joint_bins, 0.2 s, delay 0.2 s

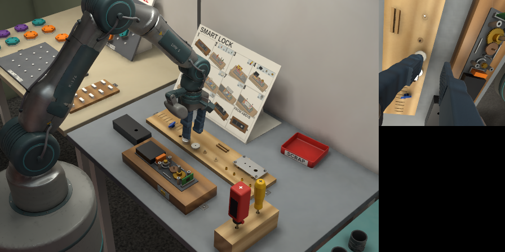R joints 15 36 104 -1 46 -94, 524 -139 110, -12 2 -99, -97 19 12, 35. Torso joints 249. Camera -527 -959 1158, 63 49 -61, 61 -79 -1

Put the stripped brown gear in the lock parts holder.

137 115 152 126 117 120 98 128
